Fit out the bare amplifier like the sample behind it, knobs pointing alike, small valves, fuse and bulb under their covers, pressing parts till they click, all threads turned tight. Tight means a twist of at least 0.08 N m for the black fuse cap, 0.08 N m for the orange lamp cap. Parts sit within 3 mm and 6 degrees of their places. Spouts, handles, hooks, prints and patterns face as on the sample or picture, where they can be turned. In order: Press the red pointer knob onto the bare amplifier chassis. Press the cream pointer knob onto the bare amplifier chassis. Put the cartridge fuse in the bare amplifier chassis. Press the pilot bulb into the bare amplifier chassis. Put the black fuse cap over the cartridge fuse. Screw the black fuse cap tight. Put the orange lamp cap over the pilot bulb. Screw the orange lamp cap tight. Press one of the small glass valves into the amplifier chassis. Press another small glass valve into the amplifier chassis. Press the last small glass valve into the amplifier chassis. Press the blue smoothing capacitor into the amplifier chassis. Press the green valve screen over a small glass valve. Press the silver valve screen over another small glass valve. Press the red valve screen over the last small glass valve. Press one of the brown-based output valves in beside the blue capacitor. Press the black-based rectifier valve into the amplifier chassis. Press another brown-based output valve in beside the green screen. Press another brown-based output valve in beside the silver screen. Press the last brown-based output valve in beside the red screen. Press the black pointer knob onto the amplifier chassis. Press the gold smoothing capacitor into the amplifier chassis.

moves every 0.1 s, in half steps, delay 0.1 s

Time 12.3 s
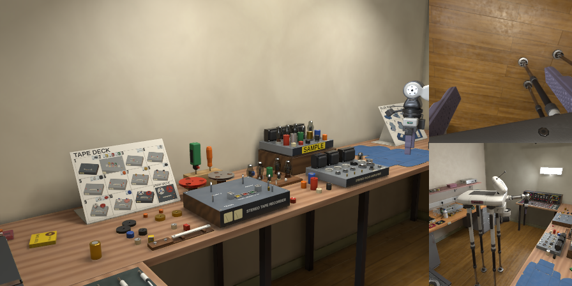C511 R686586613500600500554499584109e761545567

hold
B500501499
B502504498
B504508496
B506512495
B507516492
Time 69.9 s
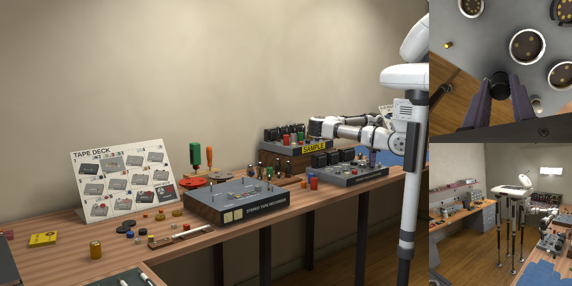C511 R696631722500600500515500599023e616571679

R500504500500608500500e500504500
R500504500500614500500
R500504500500616500500
R498504501500616500500e500508500
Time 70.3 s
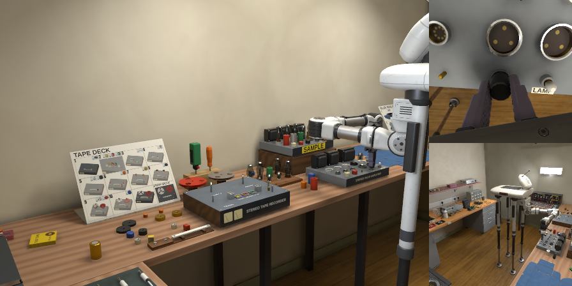C511 R696631722500600500572500570023e616572679

R500504500500616500500
R500504500500616500500
R500502500500616500500e500504500
R500502500500616500500
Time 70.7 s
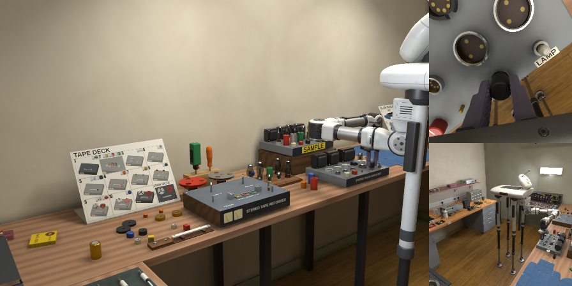C511 R696631722501600500600499499023e616574679

R500502500501616502500
R498502501500616500500e500508500
R500502500500616500500
R500502500500616500500e500498500
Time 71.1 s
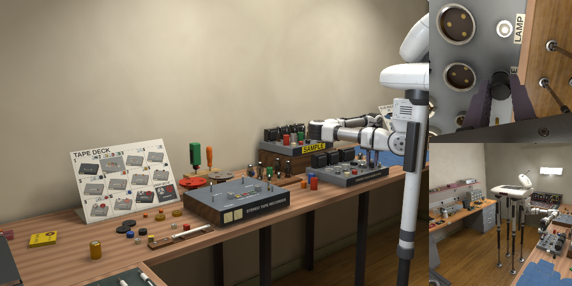C511 R696631722501600499569499428023e616575680

R500502500500614500500
R500502500500614500500
R500502500500614500500e500504500
R500502500500616500500
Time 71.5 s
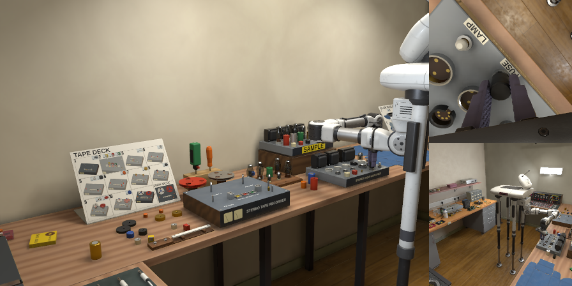C511 R696631722500600499498499400023e616576680

R500502500500614500500e501504502
R500502500500614500500
R500502500500614500500e497504499
R500502500500616500500
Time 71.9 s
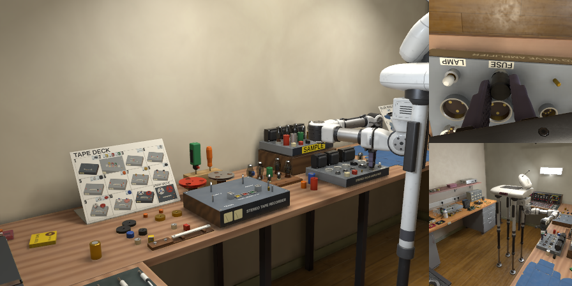C511 R696631722500600499428500431023e616576680

R500502500500616500500e497500499
R500502500500614500500
R500502500500614500500e500500500
R500502500500614500500
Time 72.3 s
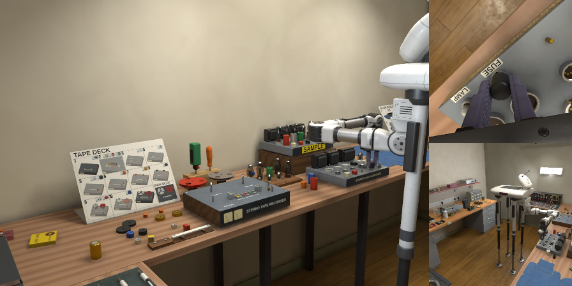C511 R696631722500600500400500503023e616577680

R500502500500614500500e500498500
R500502500500608500500
R498502501500572500500
hold
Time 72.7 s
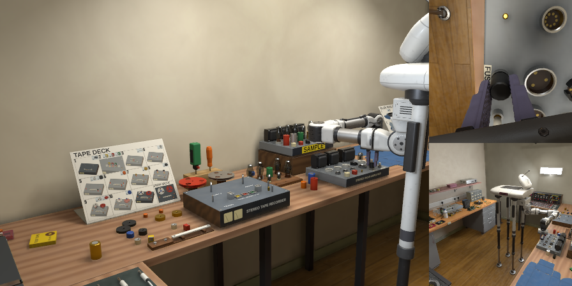C511 R696631722500600500430500571023e616577680

hold
R500502500500500500500
hold
R500502500500500500510
R498502501500498500509
hold
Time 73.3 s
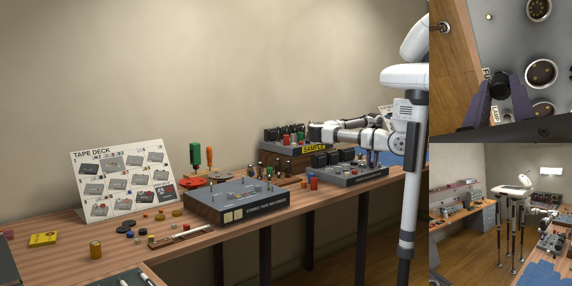C511 R696631722500600500441500581023e616578680

hold
hold
hold
R500500500500500500500
hold
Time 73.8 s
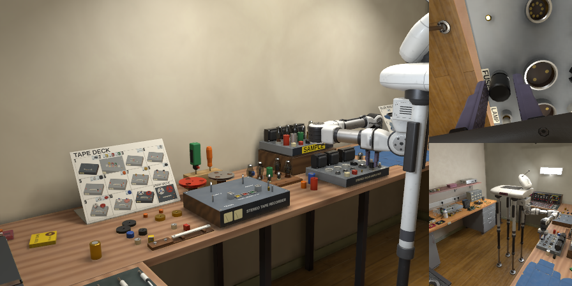C511 R696631722500600500440500580032e616578680

R502500499500476500500
R500500500500432500500e498494501
R500498500500396500500
R500498500500380500500
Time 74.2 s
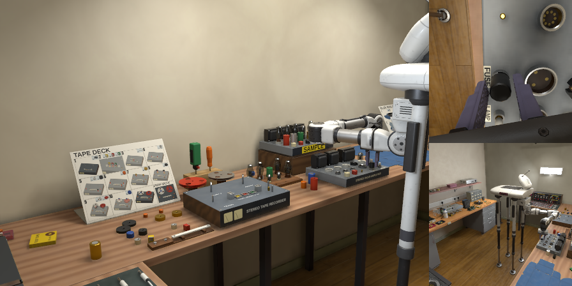C511 R696631722500600500420500560032e616578680

R500500500500378500500e500498500
R500502500500380500500
R500500500500380500500e501494502
R500500500500380500500
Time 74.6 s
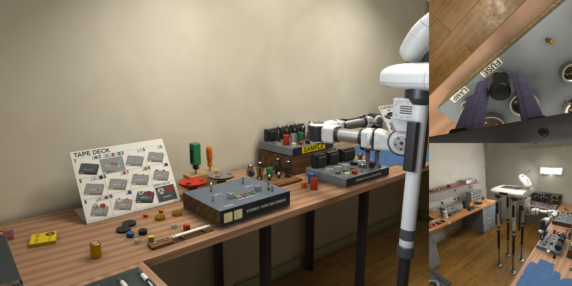C511 R696631722500600499402500482032e616577680

R500500500500380500500e500494500
R500500500500380500500
R500500500500380500500e500494500
R500500500500380500500
